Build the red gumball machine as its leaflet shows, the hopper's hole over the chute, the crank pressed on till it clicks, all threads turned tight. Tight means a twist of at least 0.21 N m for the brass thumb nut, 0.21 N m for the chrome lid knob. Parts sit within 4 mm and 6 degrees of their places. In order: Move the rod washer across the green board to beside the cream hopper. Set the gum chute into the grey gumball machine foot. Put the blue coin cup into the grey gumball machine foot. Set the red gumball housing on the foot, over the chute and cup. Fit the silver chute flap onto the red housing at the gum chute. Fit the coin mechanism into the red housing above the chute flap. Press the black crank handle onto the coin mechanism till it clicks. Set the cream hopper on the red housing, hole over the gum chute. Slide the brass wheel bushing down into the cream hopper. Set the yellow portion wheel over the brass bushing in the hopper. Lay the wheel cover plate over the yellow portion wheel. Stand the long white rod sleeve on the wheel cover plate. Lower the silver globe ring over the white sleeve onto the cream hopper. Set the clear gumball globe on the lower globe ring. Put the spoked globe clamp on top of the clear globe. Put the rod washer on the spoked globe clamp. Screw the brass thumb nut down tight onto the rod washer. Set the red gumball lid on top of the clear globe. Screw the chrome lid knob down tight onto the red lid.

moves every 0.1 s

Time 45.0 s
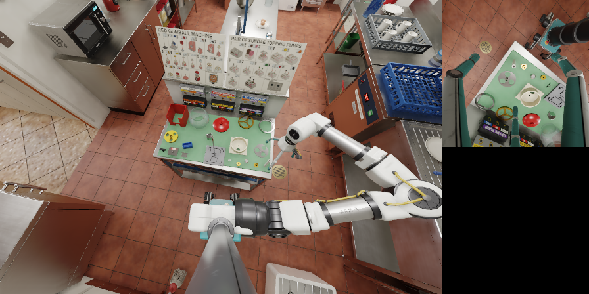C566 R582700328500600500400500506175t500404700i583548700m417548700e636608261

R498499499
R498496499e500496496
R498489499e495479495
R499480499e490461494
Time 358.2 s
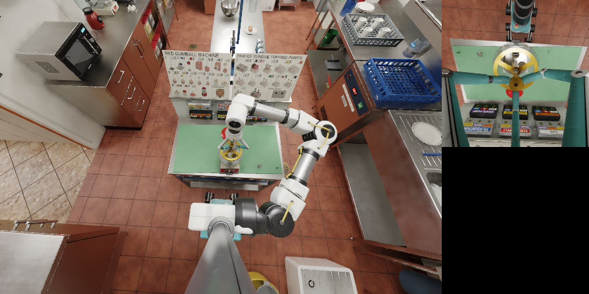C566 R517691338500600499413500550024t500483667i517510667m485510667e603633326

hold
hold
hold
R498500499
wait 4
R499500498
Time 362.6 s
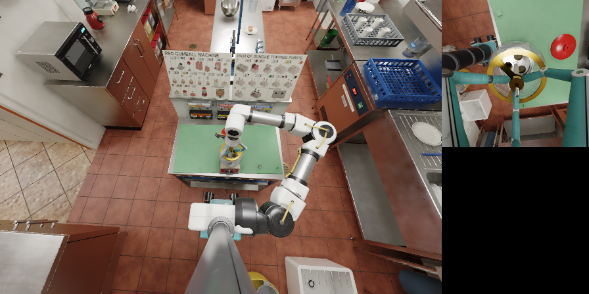C566 R517706337501600500576499565026t500482667i518510668m484511668e604635326

R498499500501578500500e502491497
R498499499501578500500
R499499499500578500500t500502499i495500498
R499499499500577500500e502490496
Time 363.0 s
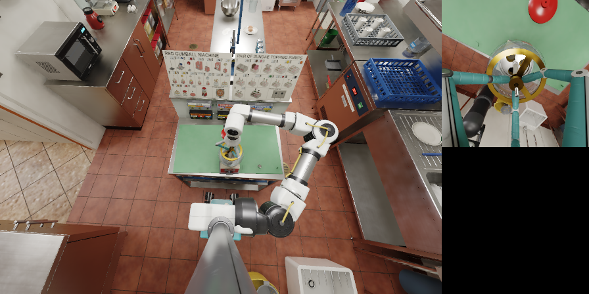C566 R517706337501600500600499494026t500482667i517511668m484510668e604632325

R499499500500577500500
R499499500501578500500i495500498m503499498
R500499499501578500500t500503499
R500499499500578500500i495500498e502489495
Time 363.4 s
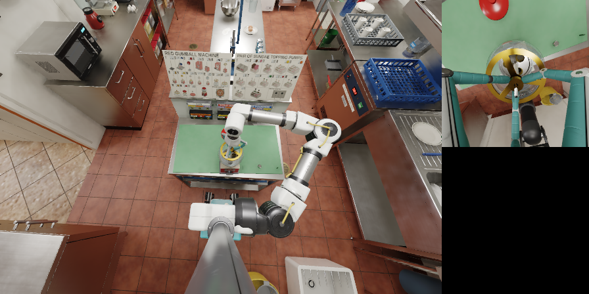C566 R517706338500600499551499414025t500482667i517511667m484510668e604629325

R500499499500578500500m504499498
R500499499500578500500
R500499499500578499500
R500499498500578499500i495500498m505499498e503486494
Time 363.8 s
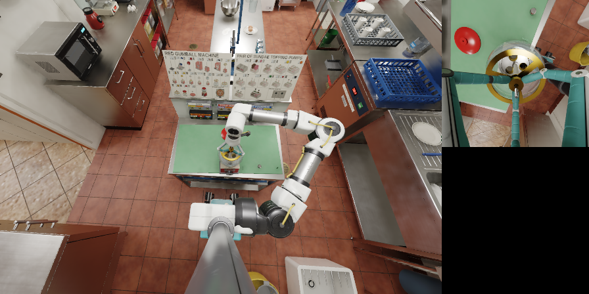C566 R517706338500600499467499405025t500483667i516511667m483511668e604625323

R500499498500578499500
R500499498501577500500
R500499498501577500500
R499499498501568500500t500496499i501502498m500501498
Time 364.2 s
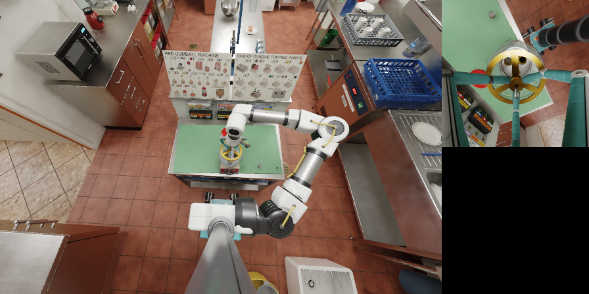C566 R518706338500600500411499454025t500483667i516512667m484511668e604621322

R499499498500550500500t500494499i502503498
R498498499500517500500t500494500m499501499
R498498499500478500500i502501500m499500500e502502499
R498498500500446500500i502499501m498500500
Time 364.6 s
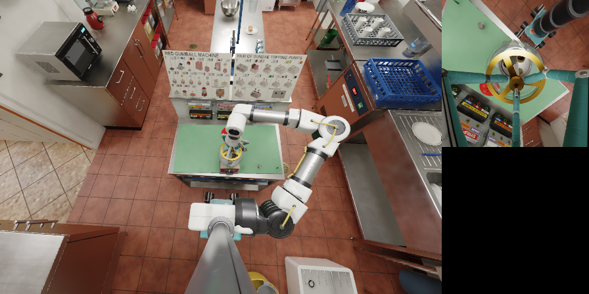C566 R518706338500600500401500484033t500477667i518514665m483513667e604619321

R498499500500429500500i501498502m497500501
R498499500500422500500t500499501i501498502
R498499499500421500500
R497499499500420500500m499499500e502513503
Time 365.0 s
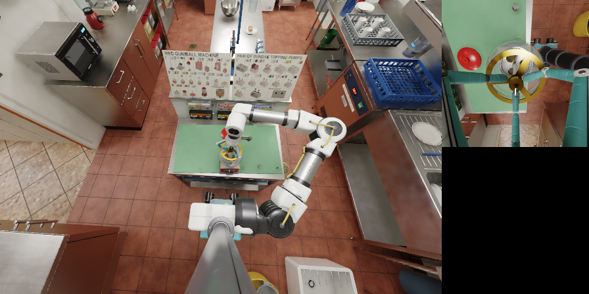C566 R517706338500600499454499411035t500476667i520512668m480513667e604624323

R497499498500420500500
R497499498500420500500
R497499498500420500500
R498499498500420500500e502512502
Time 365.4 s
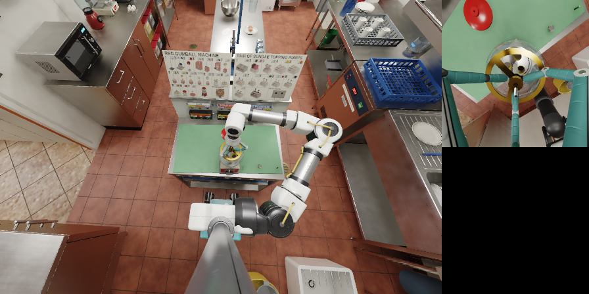C566 R517705338500600499540499409035t500476668i520512668m479512667e604628324

R498499498500420500500
R498499497500420500500
R498499497500419500500
R499499497500419500500e505511500
